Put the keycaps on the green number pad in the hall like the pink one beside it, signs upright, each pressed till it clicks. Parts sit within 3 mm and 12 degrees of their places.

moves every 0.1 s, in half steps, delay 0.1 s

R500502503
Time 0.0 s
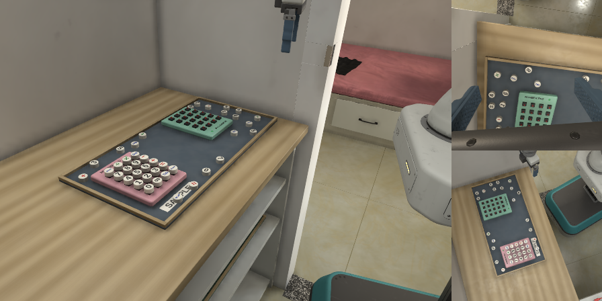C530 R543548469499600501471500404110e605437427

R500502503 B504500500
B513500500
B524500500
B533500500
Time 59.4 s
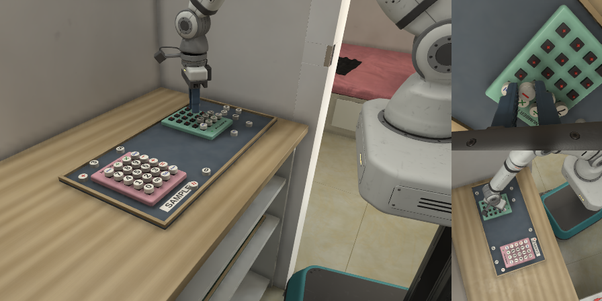C530 R483597475500600500471500596019e538469451

hold
hold
hold
R499526501
R499546501
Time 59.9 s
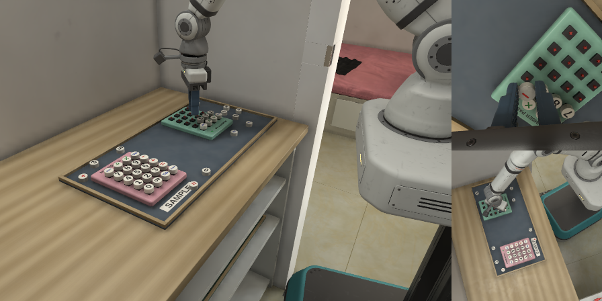C530 R483597473500600500472500596019e538469450

R499548501
R500530503
R501514501
R501508501500500500510
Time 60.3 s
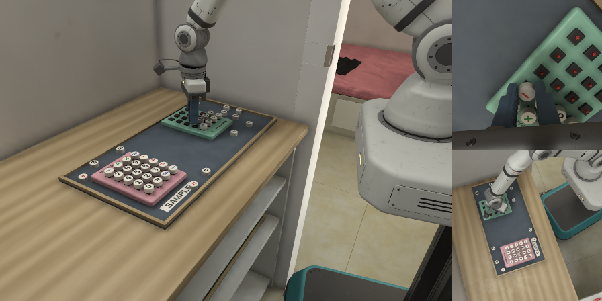C530 R483604473500600500472500596019e535473452

R500504503500500500509
hold
hold
R501500501
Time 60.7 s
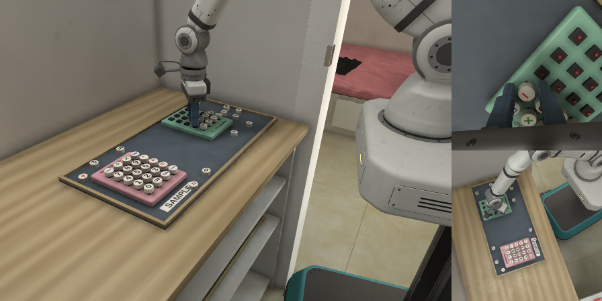C530 R483605473500600500472500596028e534474452

R504490501
R507482504500500500479
R507484504
hold
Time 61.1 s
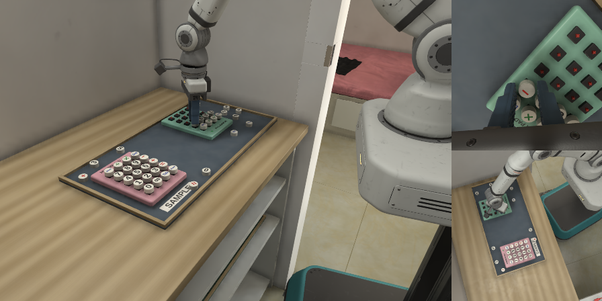C530 R483603473500600500472500596019e535472452

hold
R500504503
R501514501
R501526501
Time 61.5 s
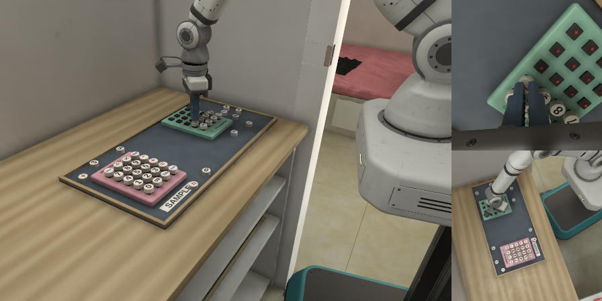C530 R484602474500600500472500596004e536472452

R501536501
R500538503
R500538503
hold
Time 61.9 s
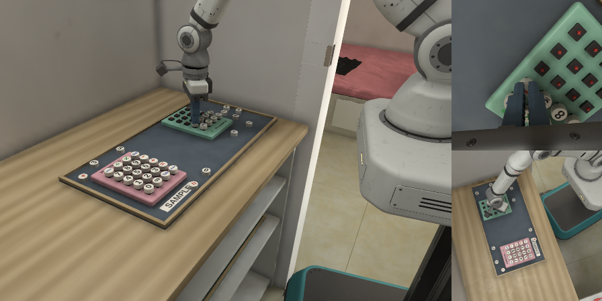C530 R484605474499600500472500596004e534473452

hold
R500508503
R503482505500496497526
R515470519500484500500
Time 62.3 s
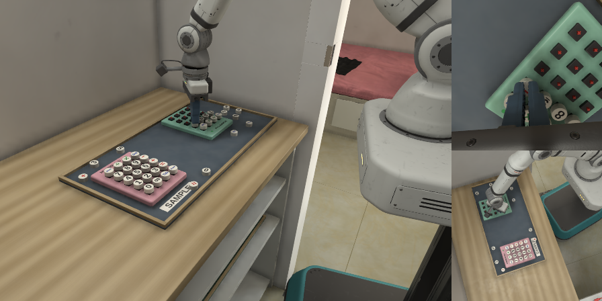C530 R484604474500600500472500596004e535473452

R535468536500470500500
R556480561501454499500
R569488581503442494500
R580492588504436493500
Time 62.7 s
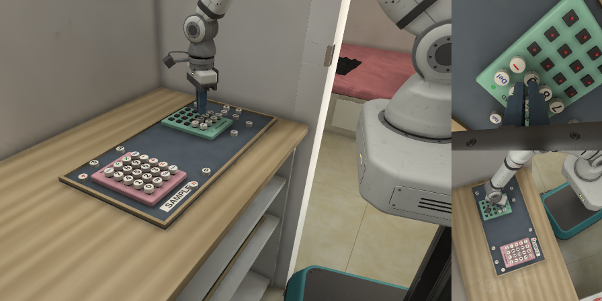C530 R490599480501600501454500589004e540469455

R581496589505436494500
R578506589505436494500
R577516588507436495500
R566532576507434495500
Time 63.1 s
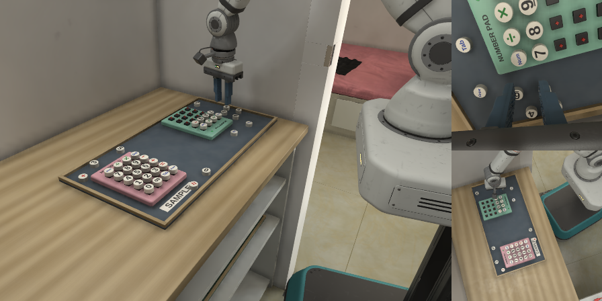C530 R505598497504600505420500561030e548467463

R550544558507438495500
R527548535505452497500
R514542518503470500500
R505526507
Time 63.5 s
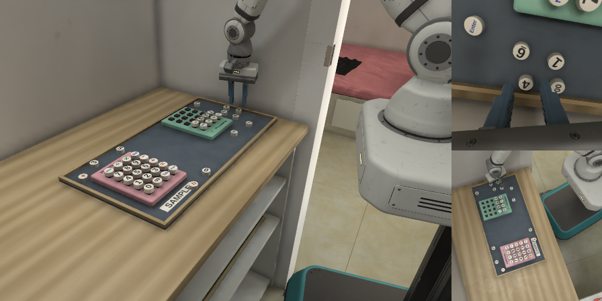C530 R516605510503599511403500524030e551470471

R500512503500496500500
hold
hold
hold
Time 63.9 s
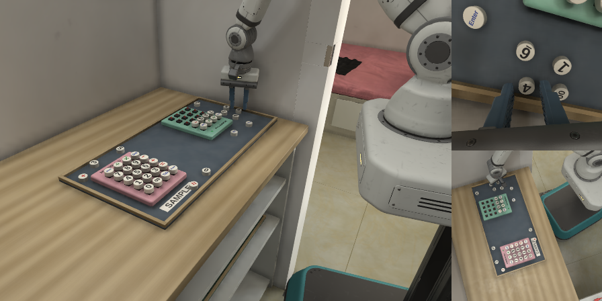C530 R516608510502599512402500518030e550472473

R502510504
R502518504
R502520504
R502516504500500500470
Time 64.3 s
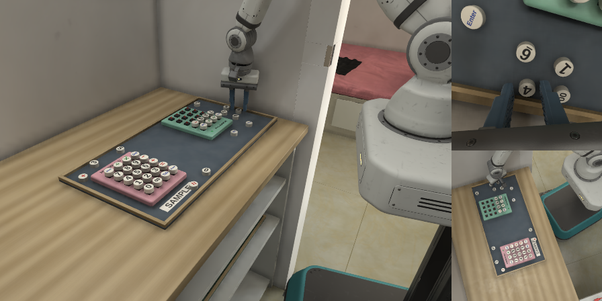C530 R517610510502599512402500518030e550473473

hold
R500504503
hold
hold
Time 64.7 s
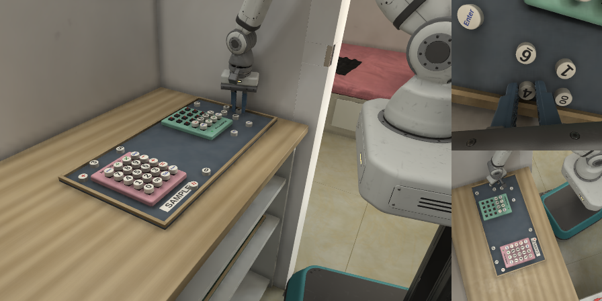C530 R517611511502599512402500518019e549474474

hold
R500498503500502500500
R499478501500510500500
R496454499500524500500
R483436492500552500500
R468436485500578500500
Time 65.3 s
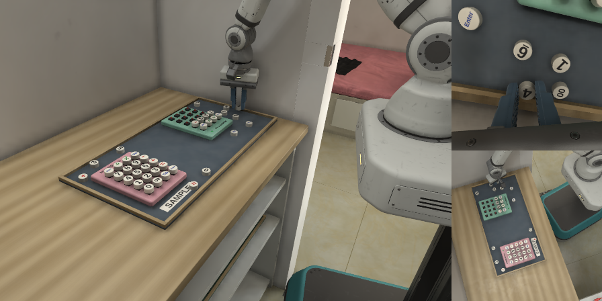C530 R516607510503599512403500525019e550471472

R448450477500594500500
R438466471501596499500
R432486465501598499500
R427498464500598500500
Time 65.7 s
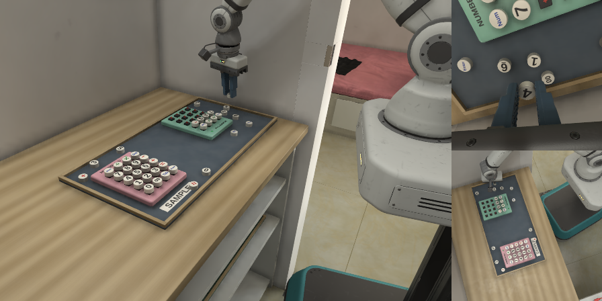C530 R507596506509599508434500575019e548468466

R427508464500598500500
R430512467500594500500
R443512473500580500500
R461510481501558501500
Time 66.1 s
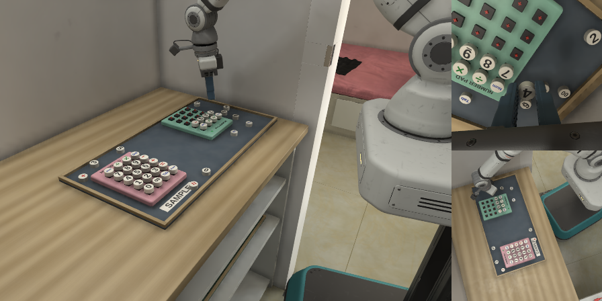C530 R493596498513599501495500600019e540474463

R481506491500532500500
hold
R500502503499502501500
hold
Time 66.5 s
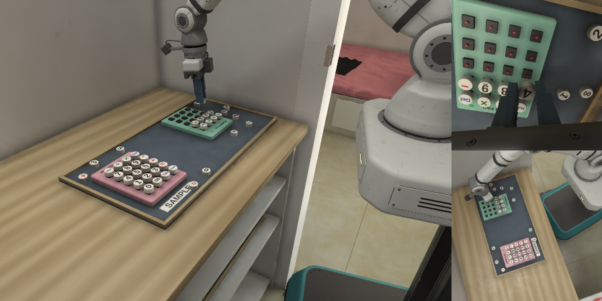C530 R487597495513599497522500598019e538477463

hold
R501528501
R503548503
R503550503
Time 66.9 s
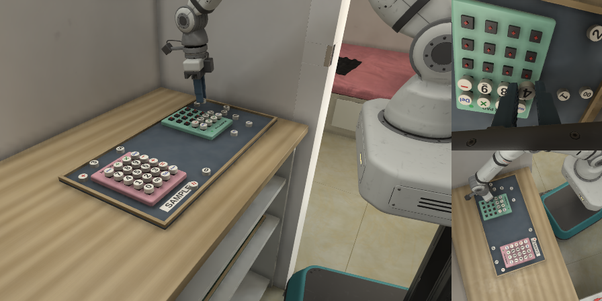C530 R487598496512599497522500598019e537478463

R500530503
R501516501
R501510501500500500510
R500506503500500500509
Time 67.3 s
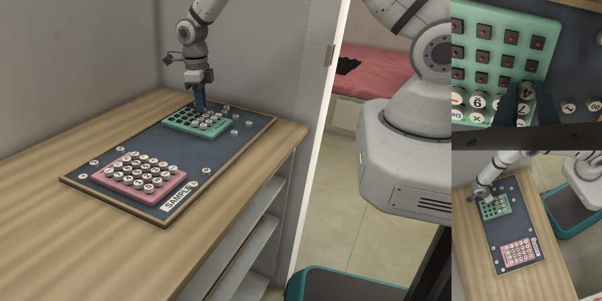C530 R488605496512599497522500598019e535482465

hold
hold
R501498501501500501500
R504488501504500514500
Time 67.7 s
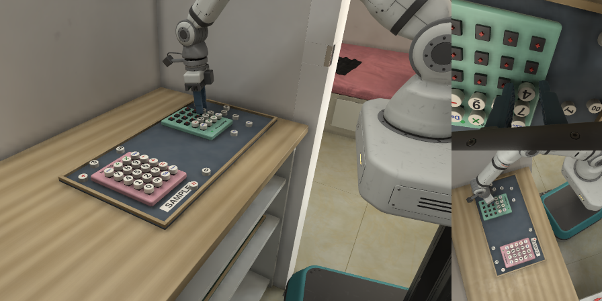C530 R487606496512599497522500598028e535482465

R506478500506500524500
R506480500504500520500
hold
hold
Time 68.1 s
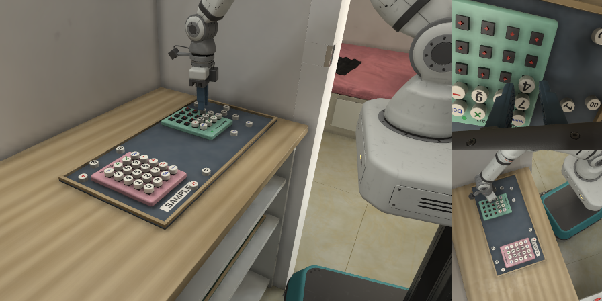C530 R488602495501600500522500598028e539476463

R500504503500500500480
hold
hold
hold
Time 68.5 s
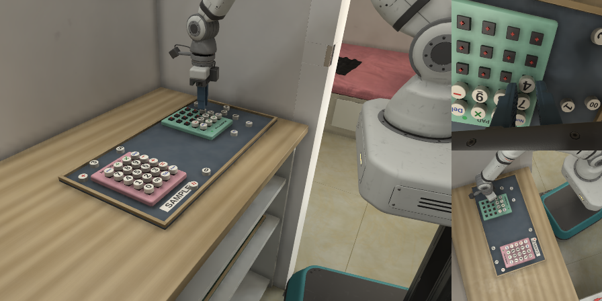C530 R488602495500600500522500598016e540475463

hold
hold
R500504503
R500514503
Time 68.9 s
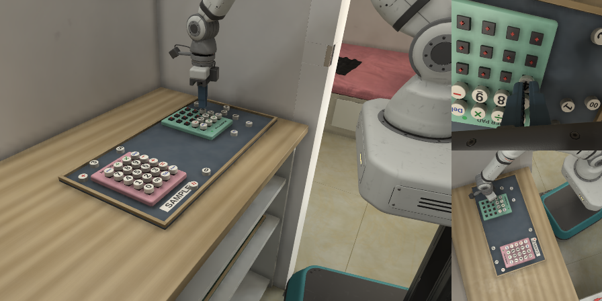C530 R488602495500600500522500598006e540475463

R500526503
R501536501
R501536501
R501540501
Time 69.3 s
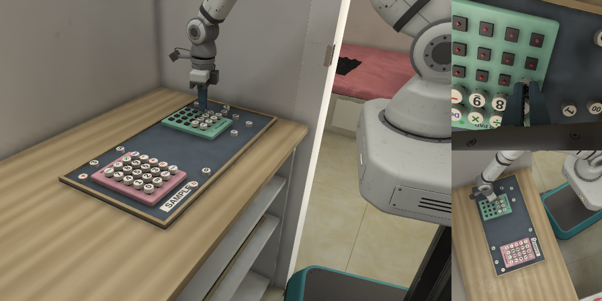C530 R488604495500600501522500598006e539477464

hold
hold
R501508501
R499482499499496499524
R485470487499478499500
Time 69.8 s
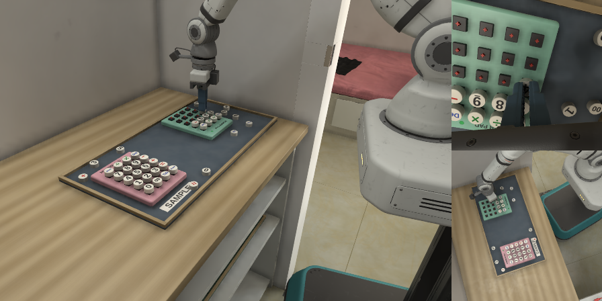C530 R488604495500600500522500598006e539477464

R468466466500458500500
R446478443500436500500
R427486426499420501500
R419486417499412501500
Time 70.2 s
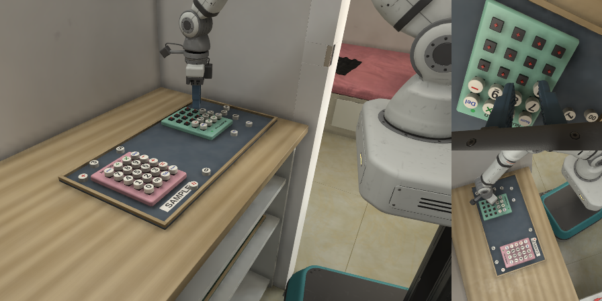C530 R482599489500600500496500600030e538474459

R420488415499410501500
R420496415500410500500
R420502415499410499500
R419506417497410500500
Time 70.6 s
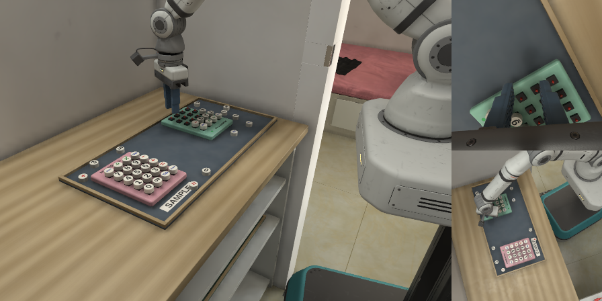C530 R466596472500600500439500579030e530477448

R419510417499412501500
R421516418499412501500
R423522418499410501500
R434534430497410500500
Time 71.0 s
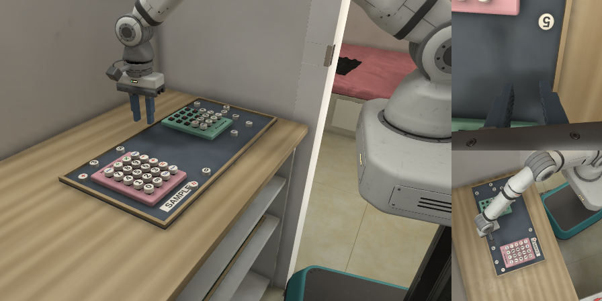C530 R449598455500600501404500529030e522485439

R450544447499416501500
R470548470499436501500
R487542488499458501500
R497526497
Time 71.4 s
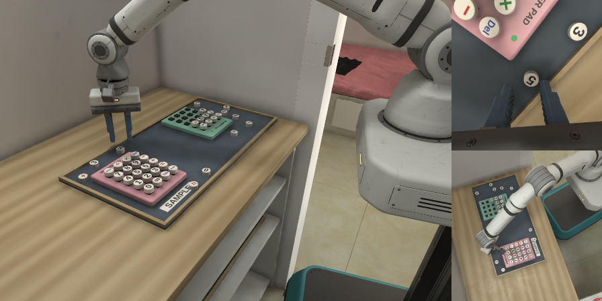C530 R439605443500600500404500473030e515496433

R501510501500494500500
hold
hold
hold
R500510500
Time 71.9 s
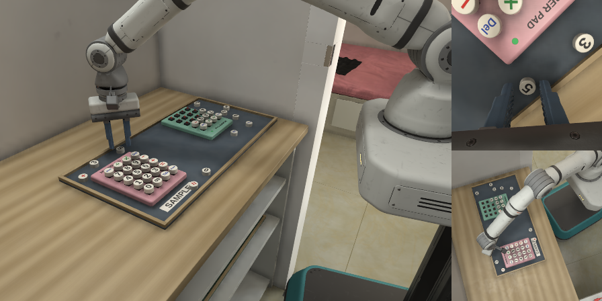C530 R438608443500600500406500465030e514498433

R500516500
R500520500
R500514503499500501470
hold
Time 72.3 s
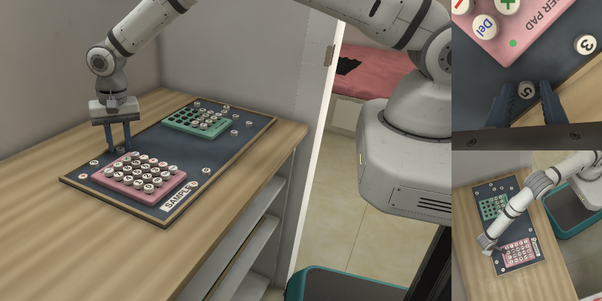C530 R438611443500600500406500465030e514500433

hold
R501504501
R501500501
R503478503500508500500
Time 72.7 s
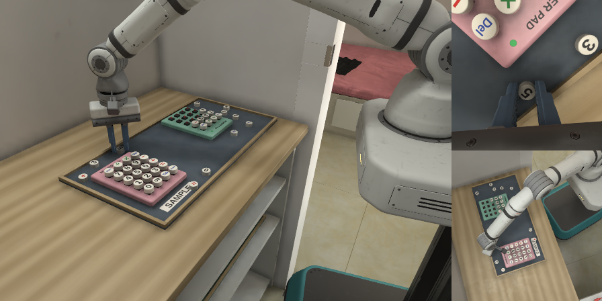C530 R438611443500600500406500465019e514500433

R508452510500520500500
R523434526500542500500
R543434544500564500500
R566442567501576499500
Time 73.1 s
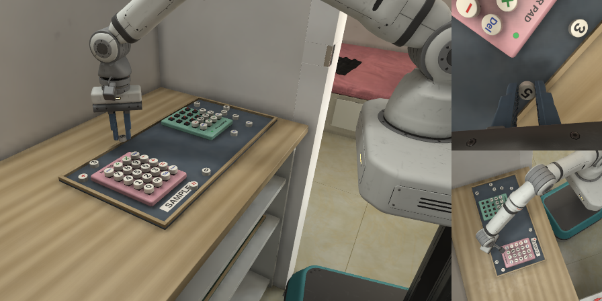C530 R441602446499600500401499484019e516494434

R582454585501580499500
R590472594499580499500
R591488596499580499500
R591502593501580499500
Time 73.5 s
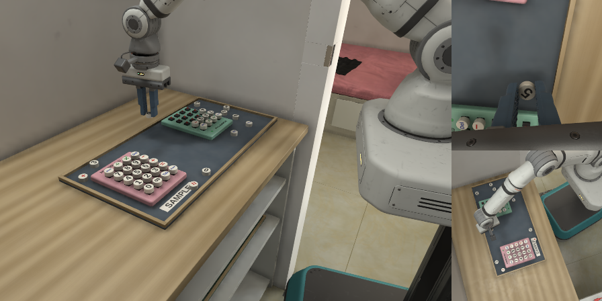C530 R457593462500600499408500539019e526479441

R591508593501580499500
R591514593501578499500
R588518590500576500500
R570518571501564499500
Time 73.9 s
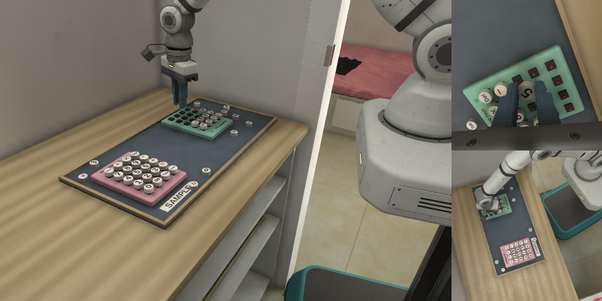C530 R475595481500600500442500581019e535473452

R549514550501548499500
R525510526501526499500
hold
hold
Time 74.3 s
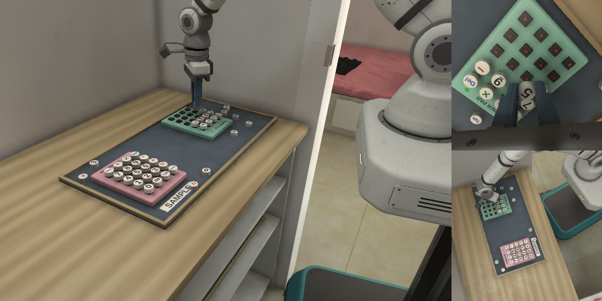C530 R484597489500600500468500595019e539472459

hold
hold
R499526501
R500548500
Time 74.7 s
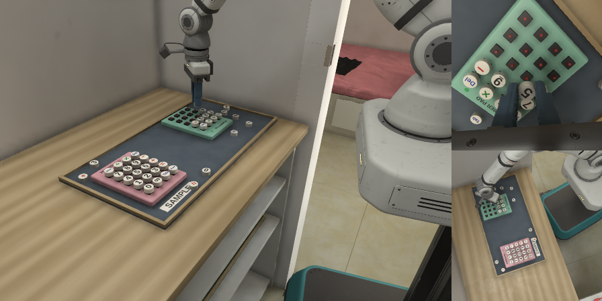C530 R484597489500600500468500595019e539472459

R501550501
R500530503
R500514503
R500508503499500501510
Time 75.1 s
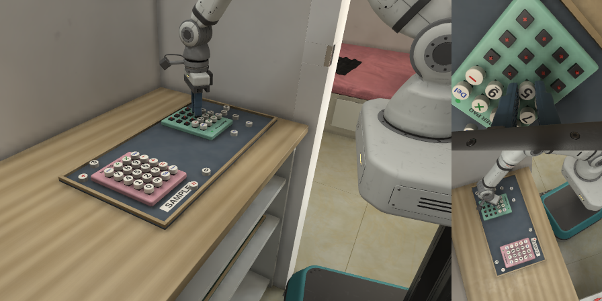C530 R484605489500600500467500595019e536477460

R500504503499500501509
hold
hold
hold
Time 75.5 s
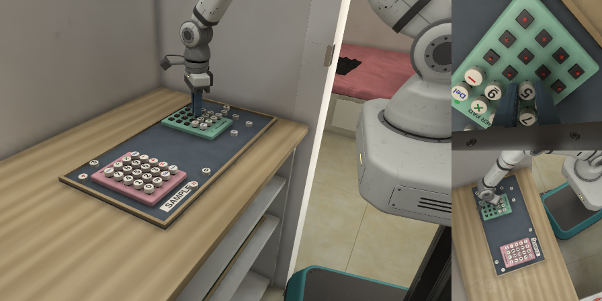C530 R484605489500600500467500595019e536477461

hold
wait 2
R501500501
R503490503
R506480503500500500480
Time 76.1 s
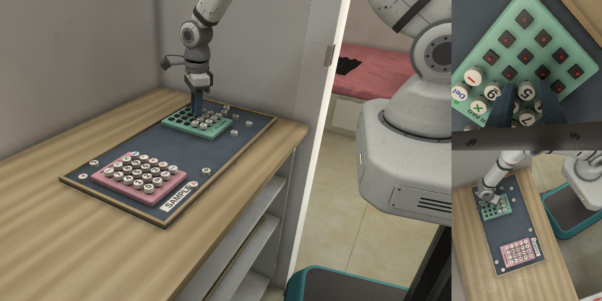C530 R484605489500600500467500595028e536477461

R503484503
R503494503
hold
R501502501
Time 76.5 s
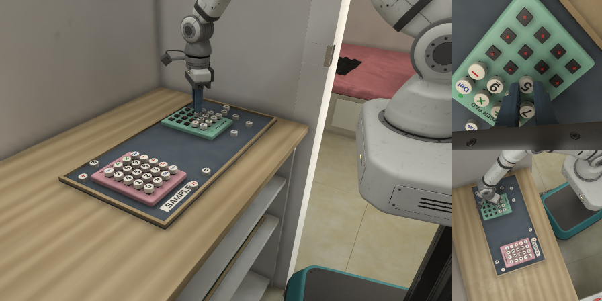C530 R484602489500600500467500595010e538475460

hold
R500504500
R501514501
R501526501
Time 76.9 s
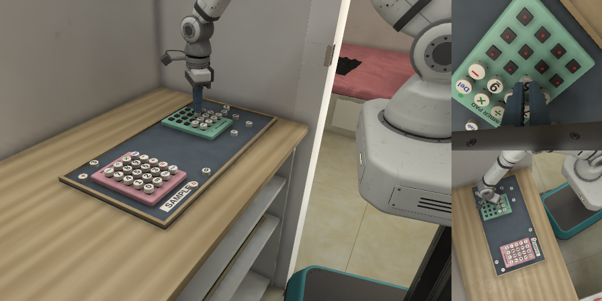C530 R484602489500600500467500595006e538475460

R500536503
R500538503
R500538503
R500540503
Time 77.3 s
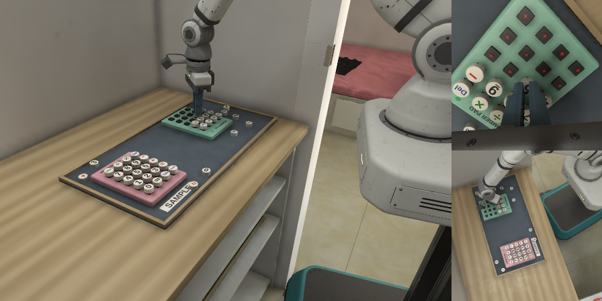C530 R485604489499600500467499595006e536477461

hold
hold
R500508503
R502482504500496497524
R518470510500480500500
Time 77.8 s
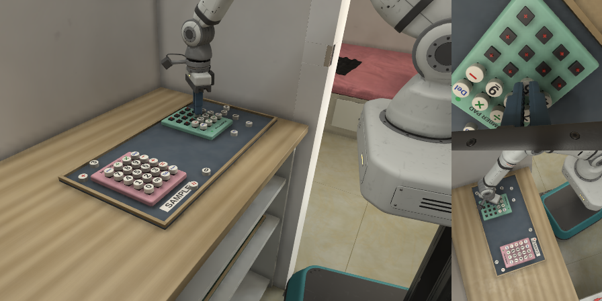C530 R485604489499600500467500595006e537477461

R540470515499460501500
R566484522499436501500
R581492530500422500500
R592498532500414500500
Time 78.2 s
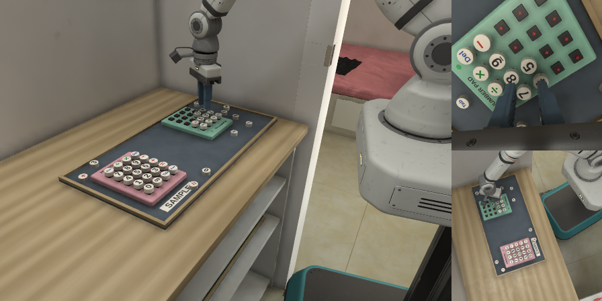C530 R492600492500600500445500583029e542471461

R592506532500412500500
R578526527499412499500
R558540520499416499500
R535546512500434500500
